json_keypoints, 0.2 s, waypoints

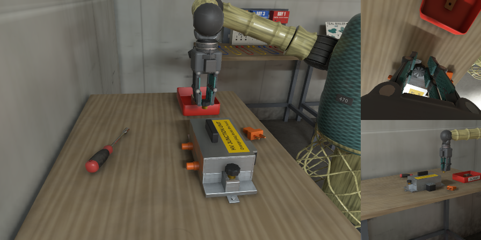R 712 -132 114, 0 1 -100, -97 22 0, 28. Base. Camera 1116 522 409, -40 -80 -44, -90 44 2
{"arm": {"points": [711.6, -133.1, 233.9, 735.0, -137.3, 113.9, 688.0, -126.5, 114.0]}, "base": [0.0, 0.0, 0.000]}

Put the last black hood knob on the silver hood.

{"arm": {"points": [725.0, -97.3, 236.1, 744.5, -98.6, 116.1, 705.3, -94.8, 116.1]}}
